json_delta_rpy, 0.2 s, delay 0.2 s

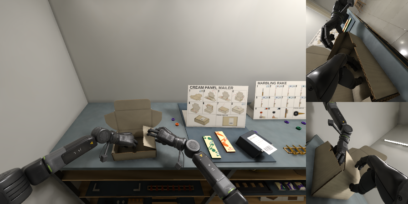R 523 1 90, 54 60 -58, 10 65 76, 54, tips 15 12 124, 23 81 125, 6 81 125, -10 40 66, -21 39 59. L 508 142 20, 35 -1 -94, -9 99 -5, 25, tips 15 -27 124, 24 -68 125, 6 -66 125, -10 -40 66, -22 -39 60. Base. Head 0 35. Camera 77 2 650, 82 0 -57, 0 -100 0

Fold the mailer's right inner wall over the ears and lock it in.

{"right": {"position": {"x": 0.8, "y": 3.6, "z": -6.4}, "rotation": {"roll": -7.5, "pitch": 3.0, "yaw": 0.7}}, "left": {"position": {"x": 0.2, "y": -0.1, "z": -0.4}, "grip": 0.36}}
